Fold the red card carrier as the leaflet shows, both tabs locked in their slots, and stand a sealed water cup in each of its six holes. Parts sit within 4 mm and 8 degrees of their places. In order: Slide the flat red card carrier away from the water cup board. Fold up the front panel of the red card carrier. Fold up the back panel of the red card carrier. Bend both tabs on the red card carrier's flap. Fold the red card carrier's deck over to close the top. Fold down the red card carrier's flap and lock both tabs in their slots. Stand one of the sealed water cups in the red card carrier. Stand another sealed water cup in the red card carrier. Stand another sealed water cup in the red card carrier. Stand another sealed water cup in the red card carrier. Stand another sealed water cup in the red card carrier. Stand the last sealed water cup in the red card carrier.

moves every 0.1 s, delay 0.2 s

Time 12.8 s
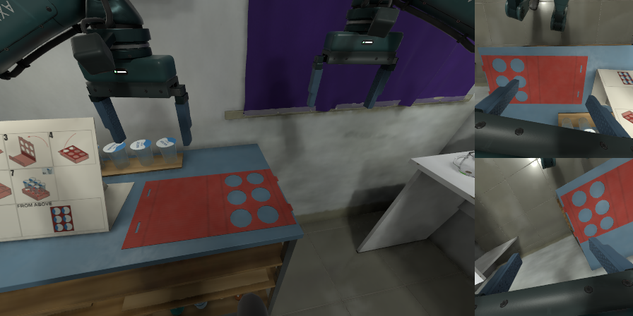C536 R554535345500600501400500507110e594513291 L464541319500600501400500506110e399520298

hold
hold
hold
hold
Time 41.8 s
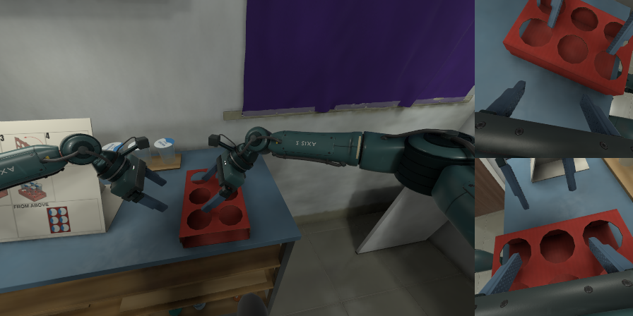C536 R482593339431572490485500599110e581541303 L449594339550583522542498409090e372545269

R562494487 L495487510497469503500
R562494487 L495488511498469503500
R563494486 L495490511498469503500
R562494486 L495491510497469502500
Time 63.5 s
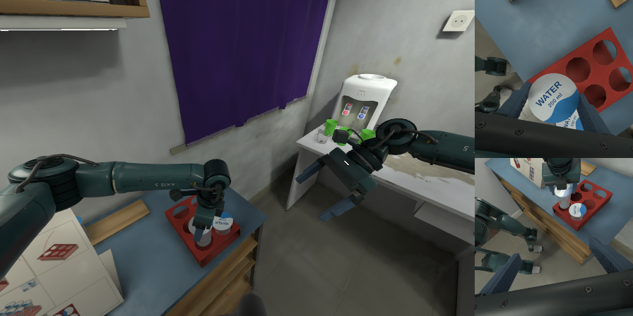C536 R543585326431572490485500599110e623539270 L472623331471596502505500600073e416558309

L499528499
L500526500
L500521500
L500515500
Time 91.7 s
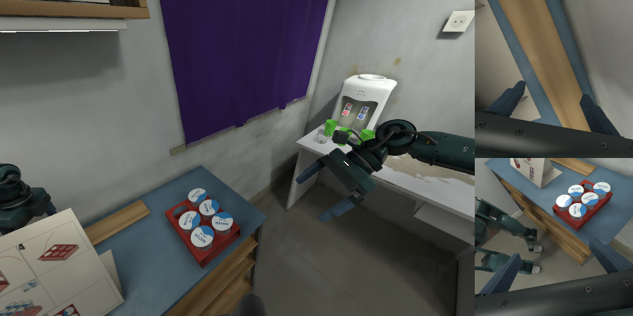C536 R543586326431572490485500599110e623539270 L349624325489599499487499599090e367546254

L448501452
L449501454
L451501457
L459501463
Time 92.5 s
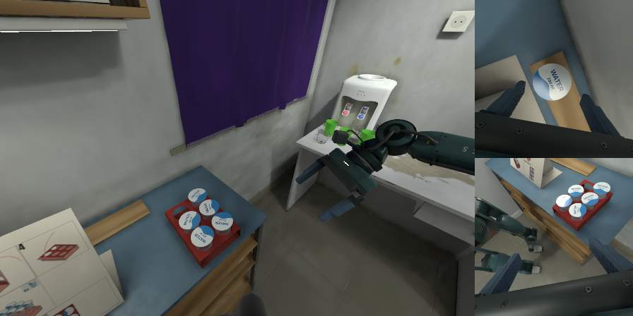C536 R543586326431572490485500599110e623539270 L313625293490599499487499599090e365542241

hold
L500502500
L499513501
L499524501499500500500
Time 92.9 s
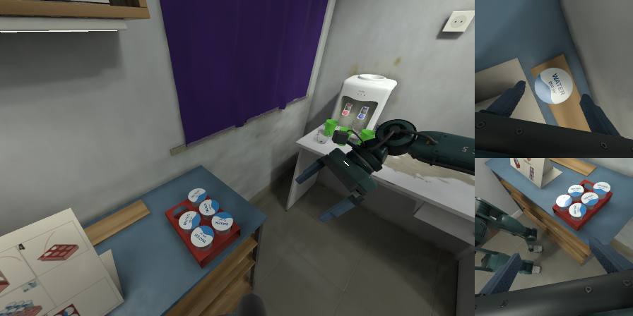C536 R543586326431572490485500599110e623539270 L313626293489599499486499599090e365542241

L499526501
L499520500
L499512500
L499507500
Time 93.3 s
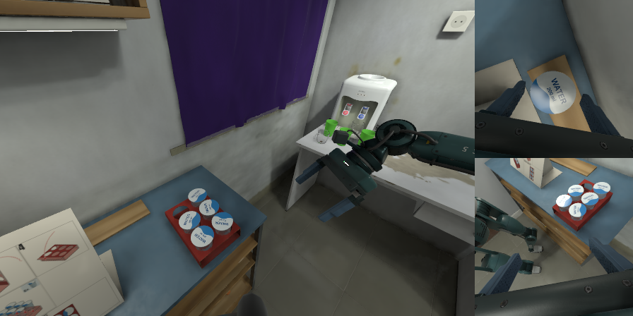C536 R543586326431572490485500599110e623539270 L312636293490599498486500599090e366546246

L500503500
hold
hold
L500500500500500500479
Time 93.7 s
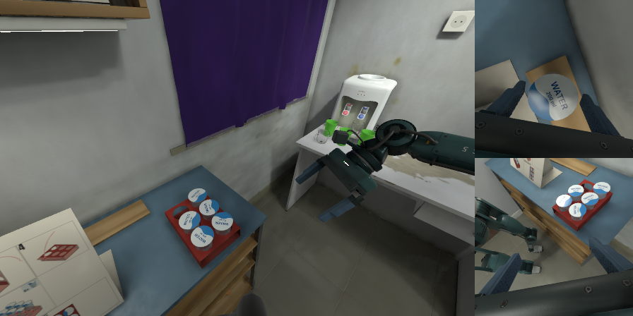C536 R543586326431572490485500599110e623539270 L312637293489599498486500599090e366546247

hold
hold
hold
hold
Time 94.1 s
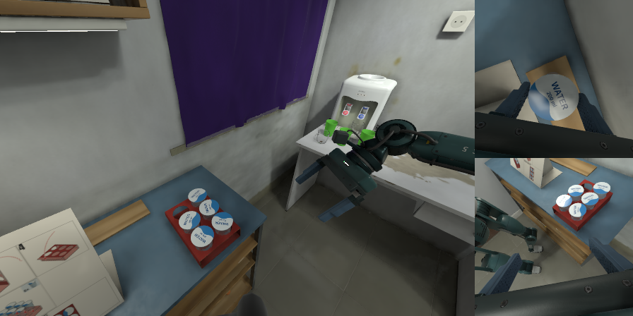C536 R543586326431572490485500599110e623539270 L312637293489599498486501599073e366546247

hold
L500500501500500500495
hold
hold
L500500500
hold
L500500500
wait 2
L501481501
L505464504
L519461517
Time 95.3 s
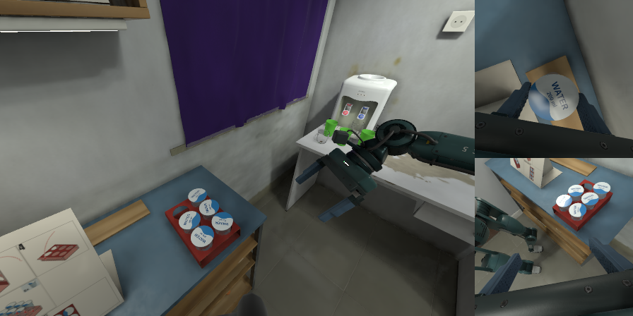C536 R543586326431572490485500599110e623539270 L313635293490599498487500599073e366545246

L536471533
L548484544
L552494548
L554499549
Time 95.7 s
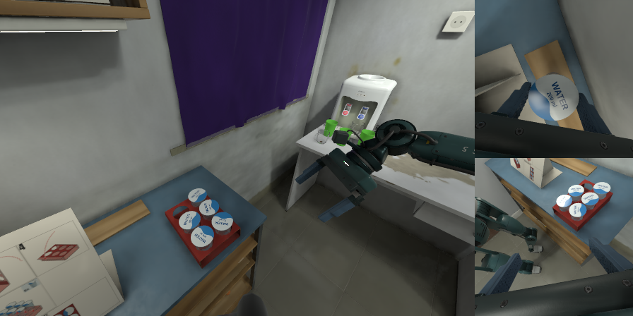C536 R543586326431572490485500599110e623539270 L325622304489599498486500599073e365542242

L554499549
Re499500500 L554499549501502499500e506508533
L554499549e508507537
L554499547500503500500e511505540
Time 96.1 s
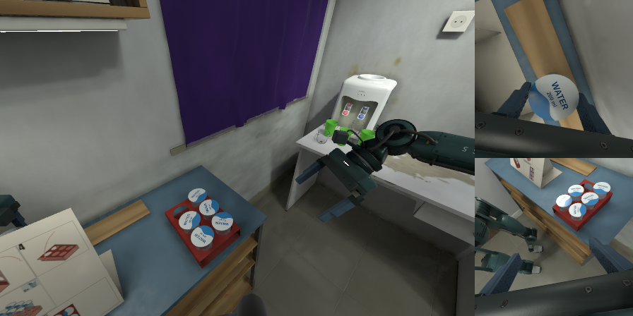C536 R543586326431572490485500599110e623539270 L348622325489599498487500599073e367547254

L555499545500503500500e514507540
Re500498500 L558498542500504500500
L562500538500504500500
L565501532501504500500
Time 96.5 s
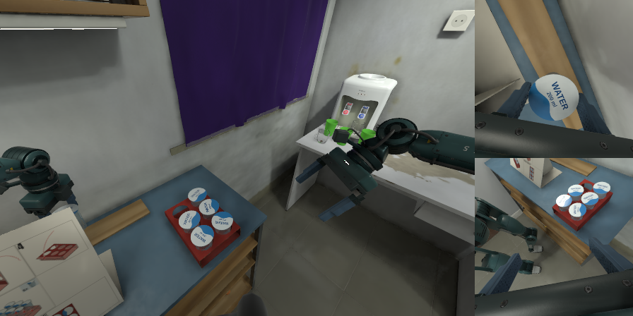C536 R543585326431572490485500599110e623539270 L372621344489599499492500600073e373548271

L566502526501504500500
L568501521500504500500
L570501516500503499500
L571502512500503499500
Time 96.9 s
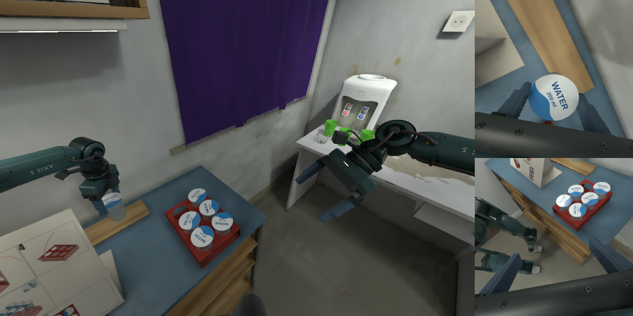C536 R543586326431572490485500599110e623539270 L400622355489599500497500600073e382551286

L571503509500504500500
L568502507500504500500
L562502506500503500500
L550501505500502500500
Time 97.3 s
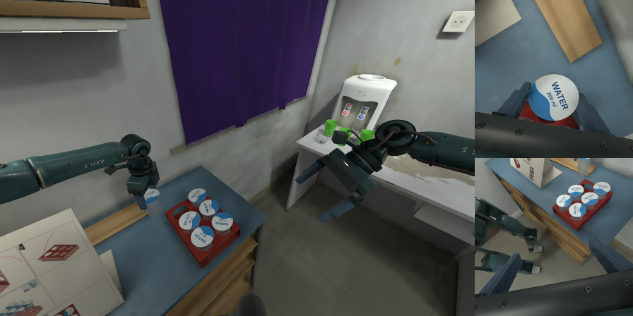C536 R543586326431572490485500599110e623539270 L430623359489599500502500600073e395554297

L537501503500502500500
L520500502
hold
hold
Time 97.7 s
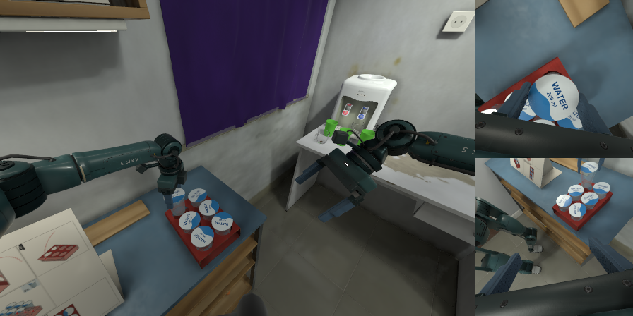C536 R543586326431572490485500599110e623539270 L446624361489599500505500600073e404556304

hold
hold
L499509499
L499520499
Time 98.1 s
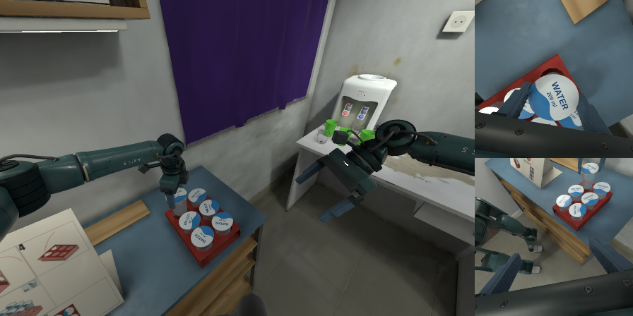C536 R543586326431572490485500599110e623539270 L446624361489599500505500600073e404556304

L499526499
L500526499
L500521499
L500515500
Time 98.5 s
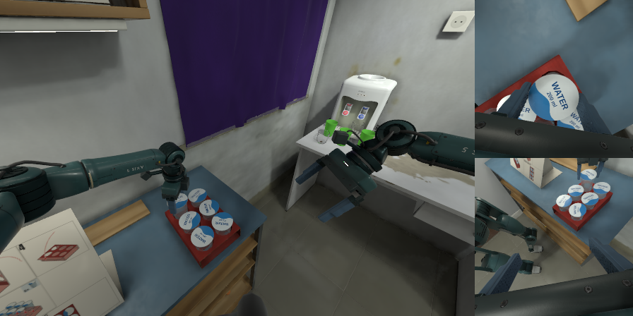C536 R543586326431572490485500599110e623539270 L446634360489599500505501600073e406560304

L500509500
L500506500500501500517
hold
L500501500500500500500
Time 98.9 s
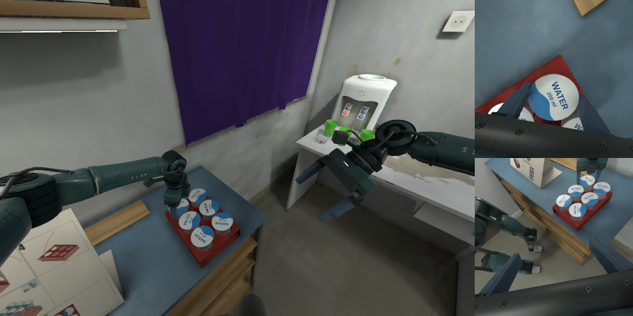C536 R543586326431572490485500599110e623539270 L446639361489599500506500600083e407562304

hold
hold
hold
L500477497
L500454491
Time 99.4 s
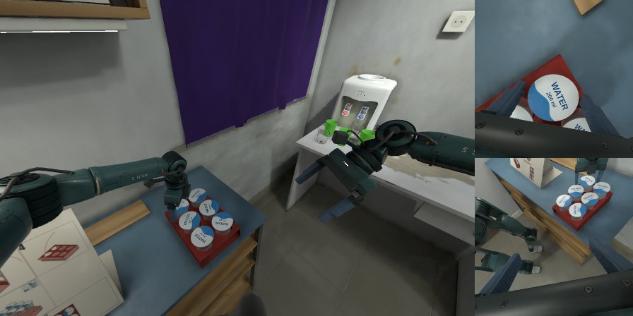C536 R543586326431572490485500599110e623539270 L446639361489599500505500600090e407562304

L495446475e471473488
L490454458e463475479
L488463454
L489470461
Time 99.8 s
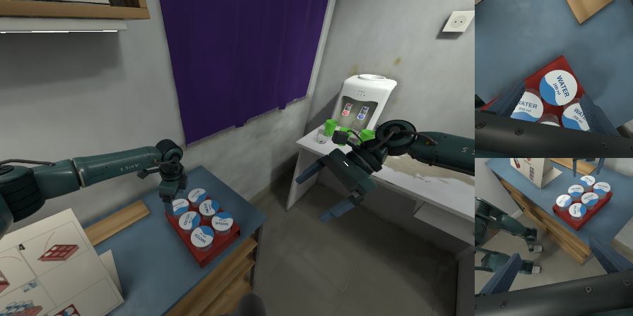C536 R543586326431572490485500599110e623539270 L444622354489599501505500600090e396553299

L494483477
L498494491
hold
hold
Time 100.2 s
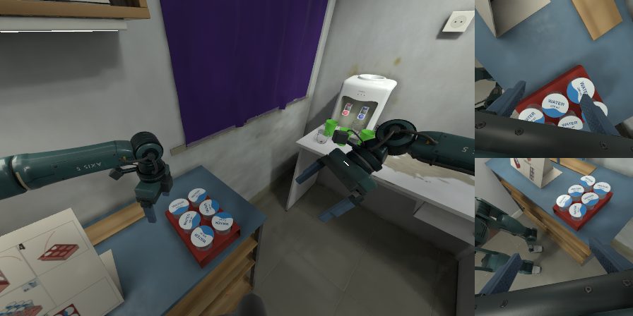C536 R543586326431572490485500599110e623539270 L441611341489599501506499600090e388549293

hold
hold
hold
hold
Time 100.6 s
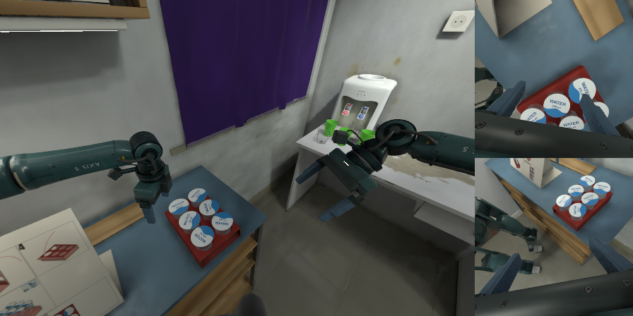C536 R543586326431572490485500599110e623539270 L441611340489599501505500600090e388549293

hold
hold
hold
hold
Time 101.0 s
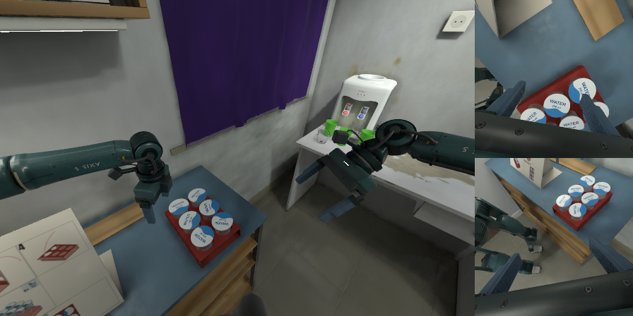C536 R543586326431572490485500599110e623539270 L441611340489599501505500600090e388549293

done
